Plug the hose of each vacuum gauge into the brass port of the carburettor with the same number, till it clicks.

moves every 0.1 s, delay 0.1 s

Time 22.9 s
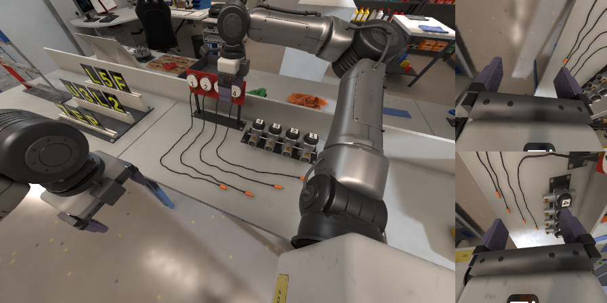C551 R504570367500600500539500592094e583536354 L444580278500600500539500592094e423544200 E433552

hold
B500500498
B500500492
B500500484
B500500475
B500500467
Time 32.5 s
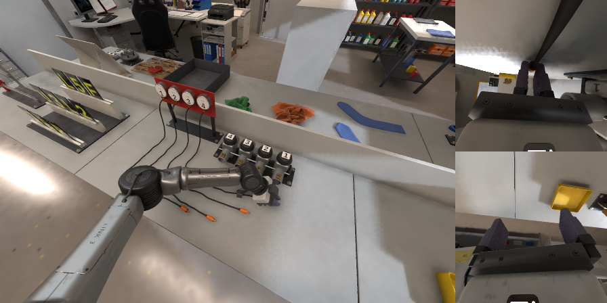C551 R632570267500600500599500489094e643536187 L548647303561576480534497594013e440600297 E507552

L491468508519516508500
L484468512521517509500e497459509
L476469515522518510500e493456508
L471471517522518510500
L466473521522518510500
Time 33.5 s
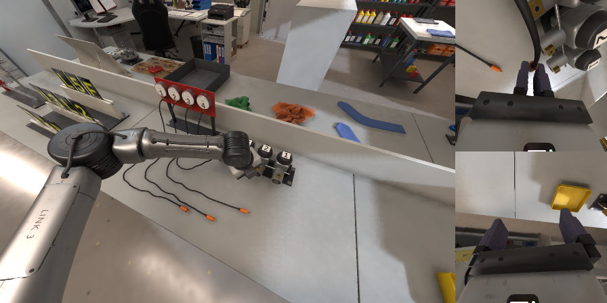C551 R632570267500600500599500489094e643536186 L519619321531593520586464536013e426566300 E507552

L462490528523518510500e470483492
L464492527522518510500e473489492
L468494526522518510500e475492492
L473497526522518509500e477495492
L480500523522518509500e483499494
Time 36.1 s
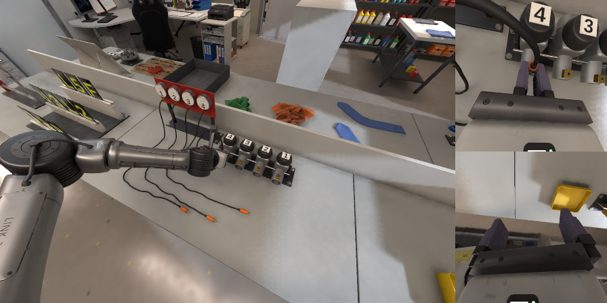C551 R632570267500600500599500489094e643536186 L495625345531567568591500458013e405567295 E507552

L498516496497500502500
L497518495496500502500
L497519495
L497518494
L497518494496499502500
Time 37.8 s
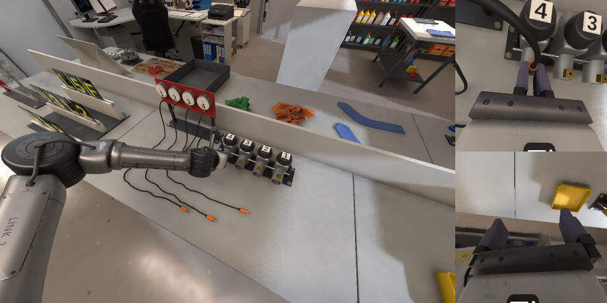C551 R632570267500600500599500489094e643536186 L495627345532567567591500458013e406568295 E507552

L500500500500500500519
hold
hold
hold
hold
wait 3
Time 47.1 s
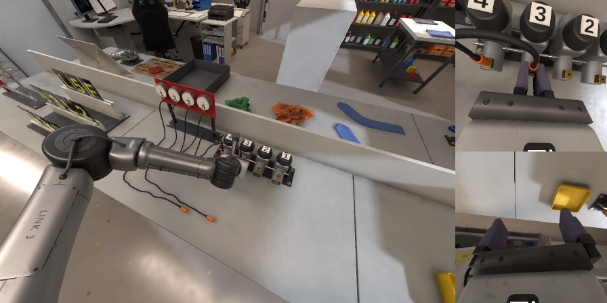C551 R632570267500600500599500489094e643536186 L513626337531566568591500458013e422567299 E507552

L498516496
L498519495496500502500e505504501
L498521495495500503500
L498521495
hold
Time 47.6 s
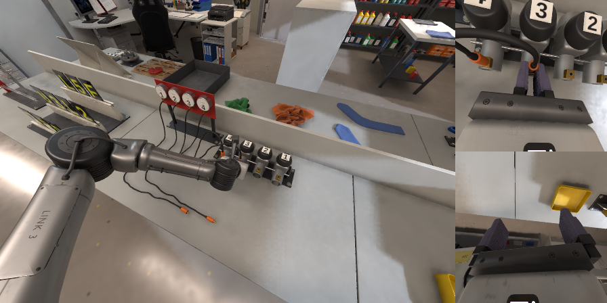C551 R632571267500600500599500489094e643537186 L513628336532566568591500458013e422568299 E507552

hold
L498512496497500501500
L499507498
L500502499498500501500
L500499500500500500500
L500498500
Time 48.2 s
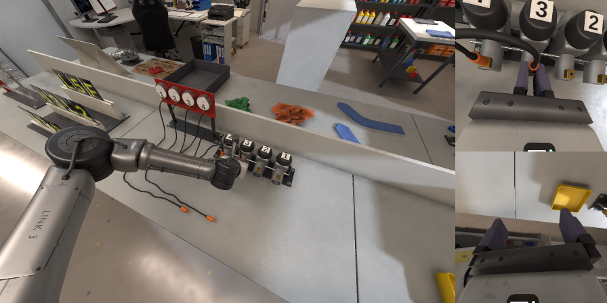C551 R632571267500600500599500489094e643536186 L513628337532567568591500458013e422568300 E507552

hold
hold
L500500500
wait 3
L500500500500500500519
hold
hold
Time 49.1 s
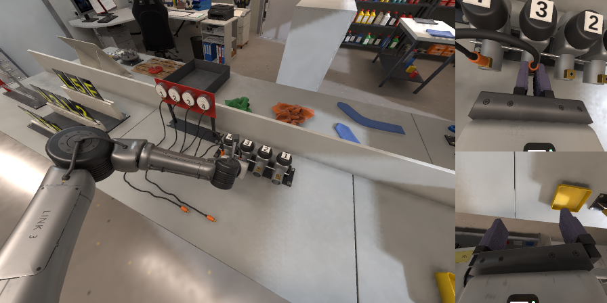C551 R632571267500600500599500489094e643537186 L513628337532566568591500458013e422568300 E507552

hold
hold
hold
L497500496498498499500
L492498485492494498500
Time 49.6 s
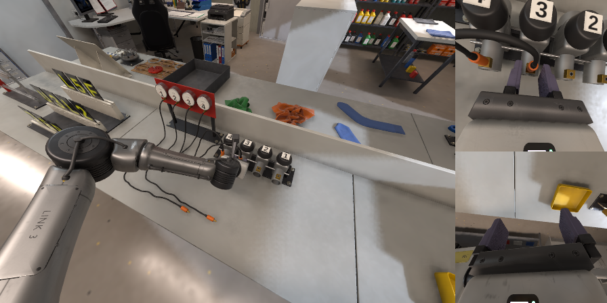C551 R632571267500600500599500489094e643537186 L513628337532567568591500458032e422568300 E507552

L487497475486490496500
L484497471482487494500e485496496
L483499470479485493500e484498496
L483499469477484492500e481501495
L483499469477483492500e480502495
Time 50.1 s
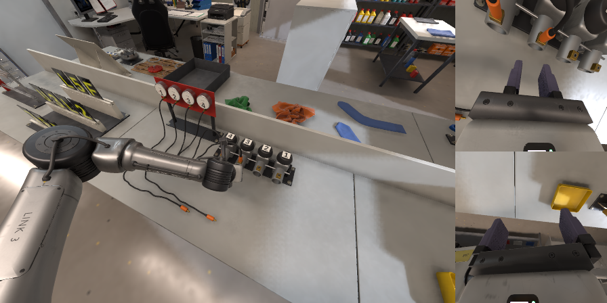C551 R632570267500600500599500489094e643537187 L505626323526582551596481482032e416567298 E507552

L482502468476483492500e480505493
L482500469476482492500
L482503470476483492500
L484500471477483492500
L485503473477483492500
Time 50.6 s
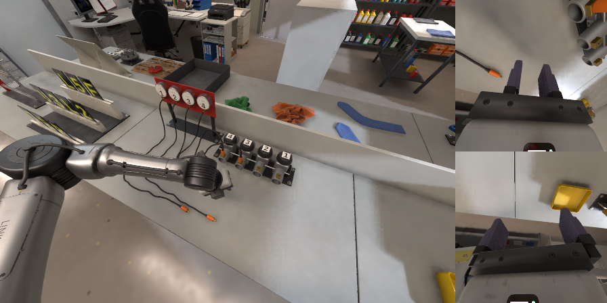C551 R632570267500600500599500489094e643536186 L495626304529594518590467529032e401570293 E507552

L486504474477483492500
L487506476476483492500
L488507479476483492500e479512487
L490509481476484492500e479514486
L492510484477484492500
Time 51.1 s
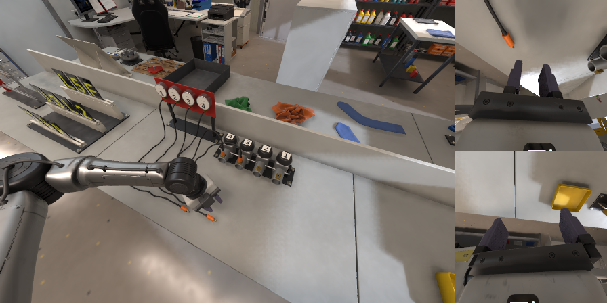C551 R632570267500600500599500489094e643536186 L488630292542590488570477568032e389578286 E507552

L494512487478483492500
L496513490479484493500
L498513494480486493500
L500513497485489495500
L500514499492494497500
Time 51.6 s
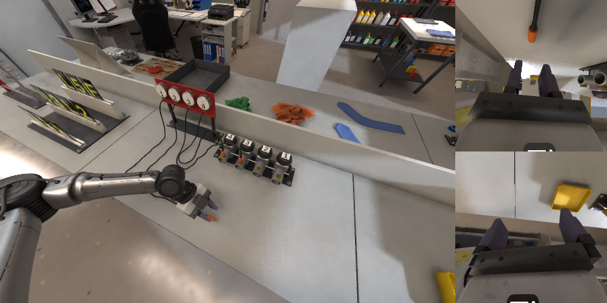C551 R632571267500600500599500489094e643537186 L486636288558576471548497588032e382587280 E507552

L501513499
L500510500
L500506500
L500503500
hold
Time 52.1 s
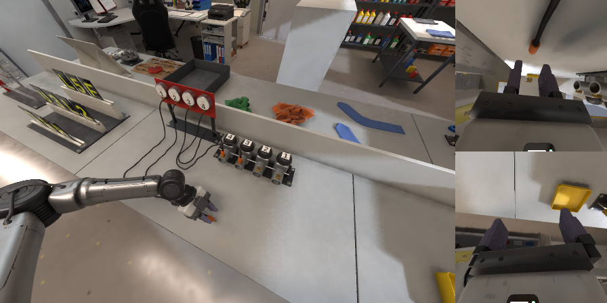C551 R632571267500600500599500489094e643537186 L487641287560574470545500589032e382591279 E507552

hold
L500509500
L499517500
L499518499
L500514500
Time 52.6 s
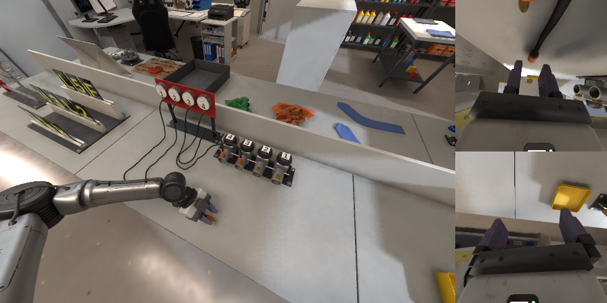C551 R632571267500600500599500489094e643536187 L486647287560574470545500589032e382594278 E507552

L500509500
L500504500
hold
L499500500500500501468
hold
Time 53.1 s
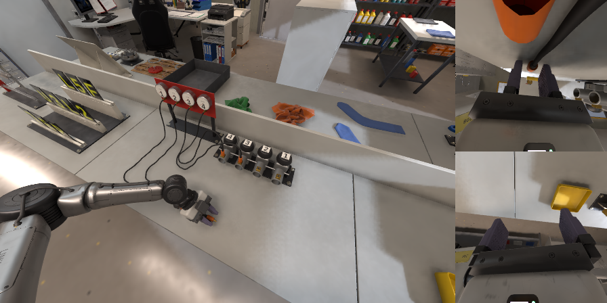C551 R632571267500600500599500489094e643536187 L486649287560574470545500589032e383595278 E507552

L500500501
hold
hold
hold
hold
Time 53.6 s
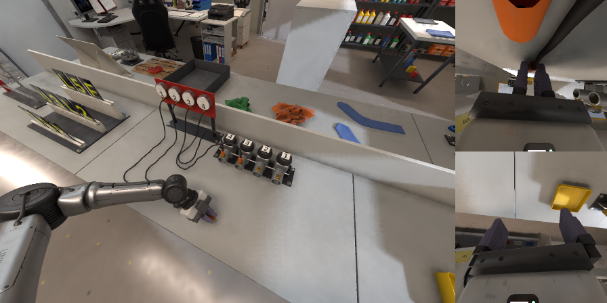C551 R632571267500600500599500489094e643537186 L486649287559575470545500589014e383595278 E507552

hold
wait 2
L502488501507505502500e504487507
L504476503515511505500
L509469507520514507500
L513468510521516507500
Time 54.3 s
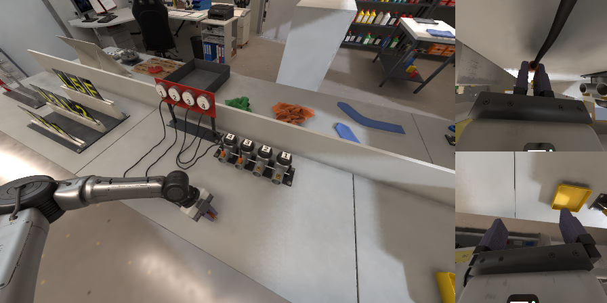C551 R632571267500600500599500489094e643536186 L487642288553581475554490583013e384590281 E507552

L517469513522517507500
L520471517522517508500
L524474520522516508500
L526476522523516508500e537471519
L528479523523516508500e538473517
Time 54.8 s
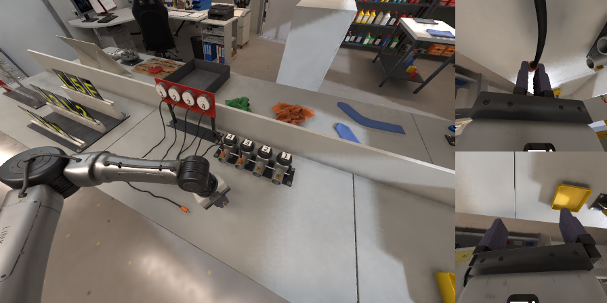C551 R632570267500600500599500489094e643536186 L498627297536593498579471554013e398576292 E507552

L529481524523517508500e539475513
L530484525523517507500e538478511
L530487526523517508500e537480508
L530488527523516508500
L529493526523516508500
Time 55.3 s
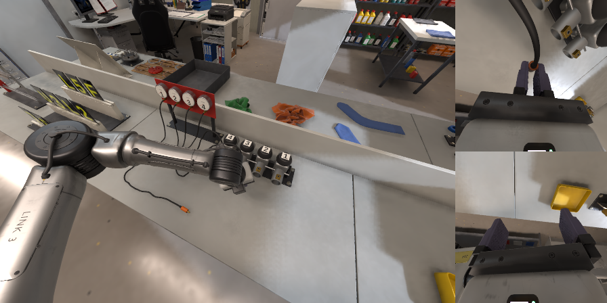C551 R632570267500600500599500489094e643535186 L514618311526592529594470513013e419562299 E507552

L527493525523517507500
L525498524523517507500
L522500523523517507500
L519502520522516507500e520496501
L514504517519514507500e517496500
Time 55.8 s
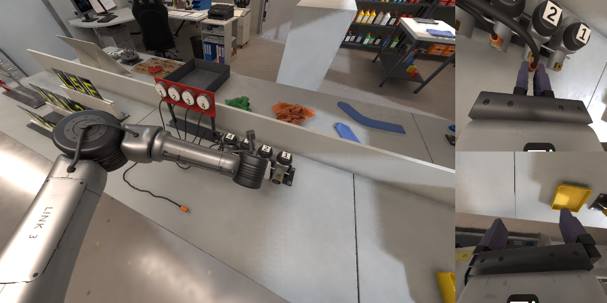C551 R632570267500600500599500489094e643536187 L528616325528575560595489470013e437558300 E507552

L510506513516512506500
L505509507510508503500
L501510502
L499510500
L499508500
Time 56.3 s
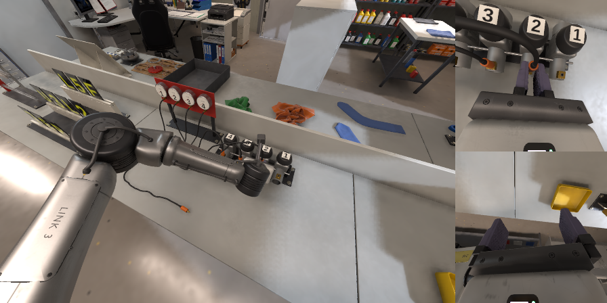C551 R632570267500600500599500489094e643536187 L531620328532567567591500458013e440559301 E507552

L500506500
L500504500
hold
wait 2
L499503499
L499507499
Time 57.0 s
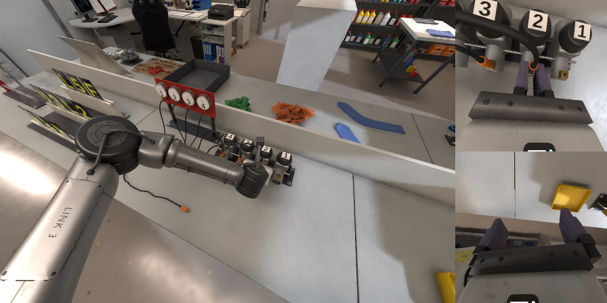C551 R632570267500600500599500489094e643536186 L531623328532567567591500458013e440562301 E507552

L499508499
L500506499
L500506499
L499507498499500501500e503500500
L499507498
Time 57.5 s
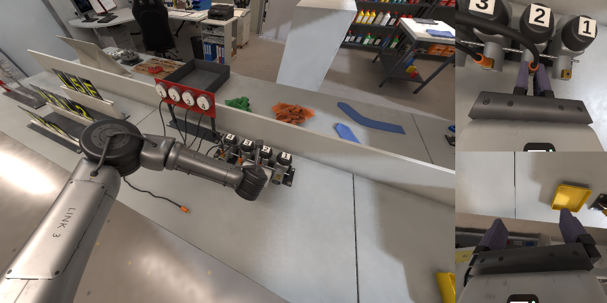C551 R632570267500600500599500489094e643536186 L531625328532566568591500458013e440564301 E507552

L499505498
hold
hold
L499507497498500501500
L498510497
L498513496497500502500
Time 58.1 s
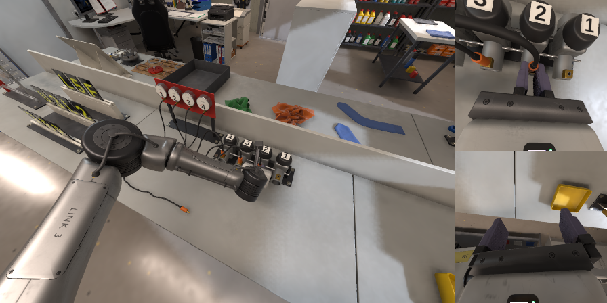C551 R632571267500600500599500489094e643537186 L531627328532566568591500458013e441565301 E507552

L498516496
L498518495
L497517495496500502500
hold
L497517494
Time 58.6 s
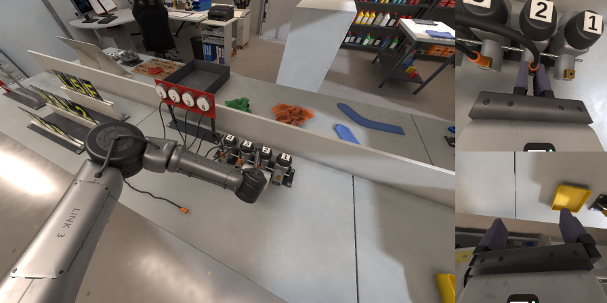C551 R632571267500600500599500489094e643537186 L531628328532566568591500458013e441566301 E507552

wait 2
L498512496497500502500
L499507498498500501500
L499502499499500501500
L500499500e501496500
L500498500e501495500
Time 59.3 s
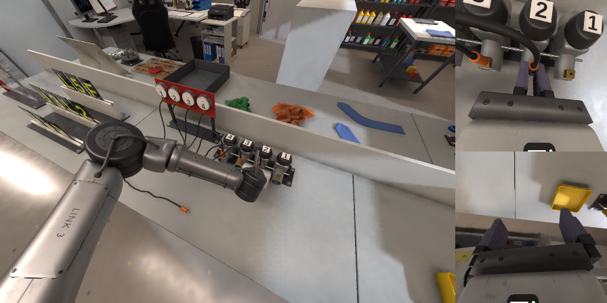C551 R632571267500600500599500489094e643537186 L531628328531567568591500458013e441566301 E507552

L500498500500500500500e500497500
Le499499500
hold
L500500500500500500500
hold
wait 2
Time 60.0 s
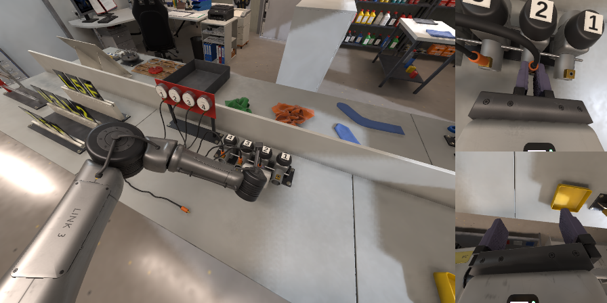C551 R632572267500600500599500489094e643537186 L531629328531567567591500458013e441566301 E507552

L500500500500500500519
hold
hold
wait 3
L499500499
L493499491496497498500
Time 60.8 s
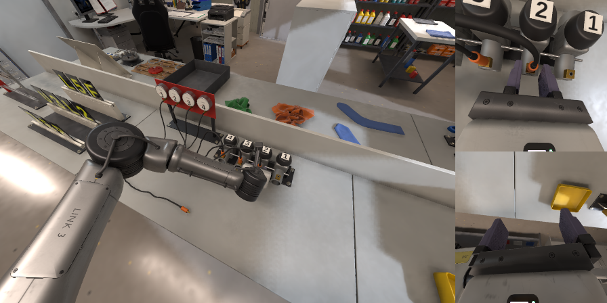C551 R632572267500600500599500489094e643537186 L531629328531567567591500458032e441566301 E507552

L484497481491492496500
L476497476485488495500e479497499
L471499476480485494500
L466499477477484492500
L461499477476483492500
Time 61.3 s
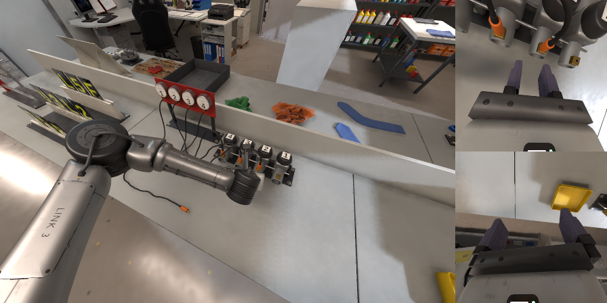C551 R632570267500600500599500489094e643536186 L520626318526580554596483478032e428565300 E507552

L456501478476483492500e452504492
L454501479476483492500
L452502481476482492500
L452504482476483493500
L452503483476483492500
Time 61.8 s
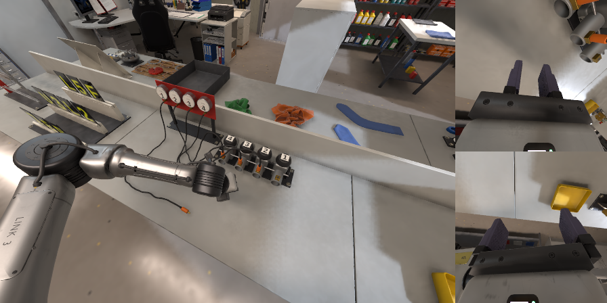C551 R632573267500600500599500489094e643538186 L496629306527593524593468520032e400571293 E507552

L453503485476483492500e447507471
L455505487476483492500e452507469
L458506489477483492500e457508468
L463507490477483492500
L468509491476483492500
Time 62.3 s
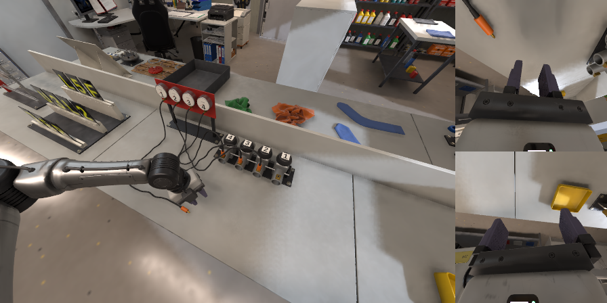C551 R632571267500600500599500489094e643537186 L472629299539592494575473561032e375574276 E507552

L474511493477483492500
L480513495477484493500
L487513496479485494500
L493513498482487494500
L497514499489491496500
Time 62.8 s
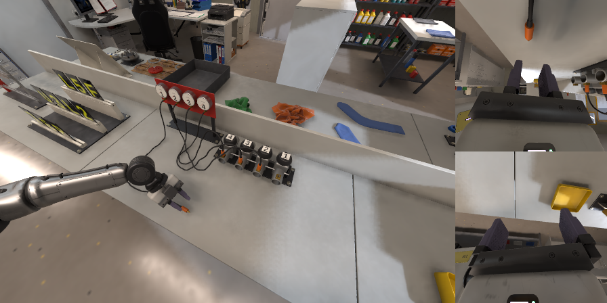C551 R632571267500600500599500489094e643537186 L461636296556578472550495587032e367581266 E507552

L500515499
L501512499499500500500
L501508500
L500504501
hold
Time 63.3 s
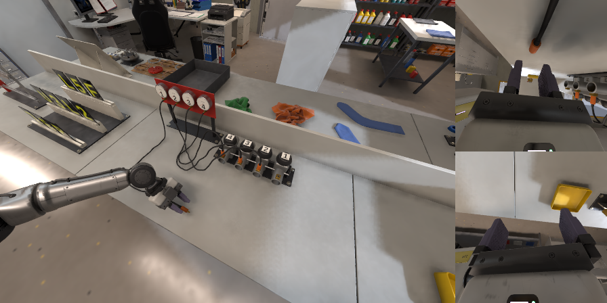C551 R632571267500600500599500489094e643537186 L461642295560574470545500589032e367584266 E507552

hold
hold
L499509500500502500500
L499517500500504500500
L500518499
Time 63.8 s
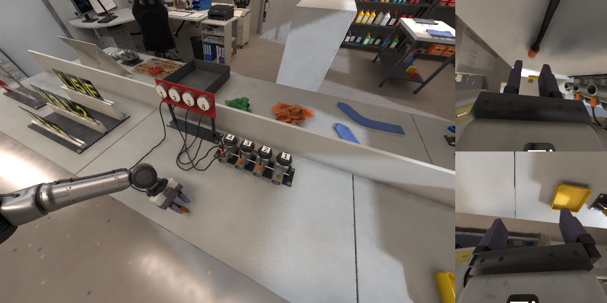C551 R632571267500600500599500489094e643537186 L460645295559574468548500588032e368586267 E507552

L500514500
L500509500
L499504500e501498501
hold
hold
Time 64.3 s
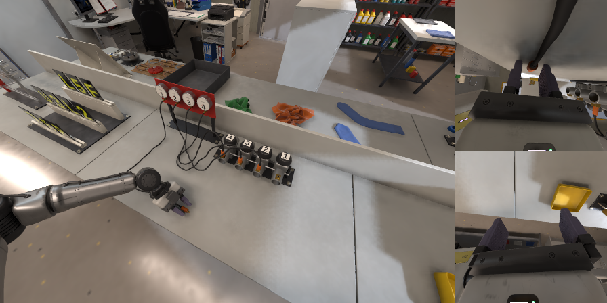C551 R632572267500600500599500489094e643537186 L460650295558574468548500588032e369588268 E507552

L500501500
L500500500500500500468
hold
hold
L500500500
hold
